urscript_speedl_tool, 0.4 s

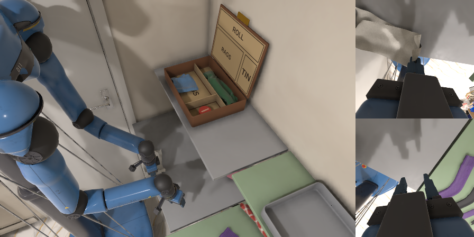R -60 1083 439, 19 98 7, 90 -15 -41, 46. L -191 1127 613, 0 100 1, 36 1 -93, 3. Base. Camera 1196, -4 75 65, 100 5 0

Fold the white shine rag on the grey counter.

speedl(in_tool([0.000, 0.000, 0.000, 0.00, 0.00, 0.00]), a=5) # right
rq_move(129) # right
speedl(in_tool([0.001, 0.026, 0.006, 0.00, 0.00, 0.00]), a=5) # left
rq_move(254) # left
set_base([0.000, 0.000, 0.000])
